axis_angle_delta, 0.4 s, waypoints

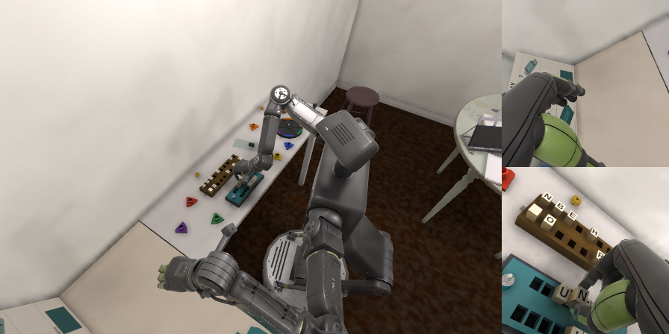R 432 -68 63, 4 1 -100, 96 -27 3, 6, tips 15 31 124, 16 60 125, 6 45 63, -11 43 56, -22 42 51. L 350 491 380, 0 0 -100, -100 0 0, 96, tips 15 12 123, 21 -106 124, 4 -106 125, -13 -107 122, -28 -104 102. Base. Camera 131 643 1087, 21 -60 -77, -94 -33 0

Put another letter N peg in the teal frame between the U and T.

right position: 0.0 0.0 -1.0; gripper: 0.0; thumb: 0.1 1.5 -0.5; index: 0.2 -1.5 -0.6; middle: 0.0 0.0 0.0; ring: 0.0 0.0 0.0; little: 0.1 0.0 0.0
left rotation: 0.90 -0.44 0.01 0.1
base: 0.0 0.0 0.0
